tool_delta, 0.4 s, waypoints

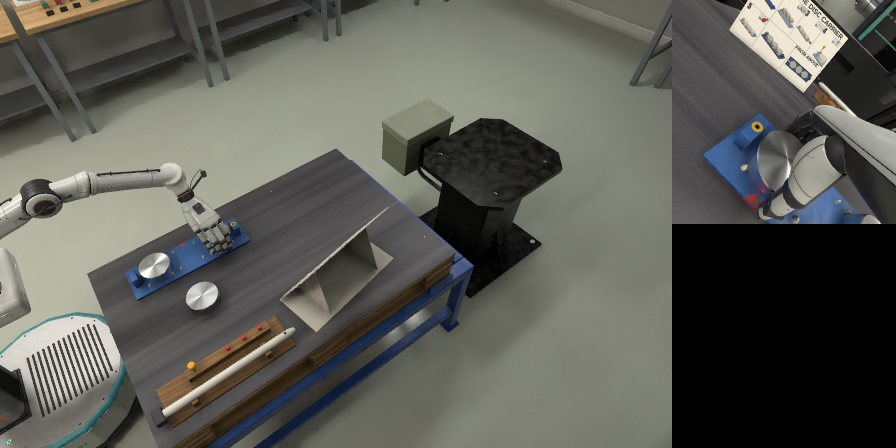R -545 1346 1101, -1 100 -2, 74 -1 -68, 127, tips 21 -7 177, 30 142 178, 5 141 178, -18 141 173, -39 137 151. Base. Camera 1543, -4 76 65, 100 5 0

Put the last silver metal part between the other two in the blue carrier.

R500500488500500500501t500499500i500500500m500501500r500502500l500505498 B500500500
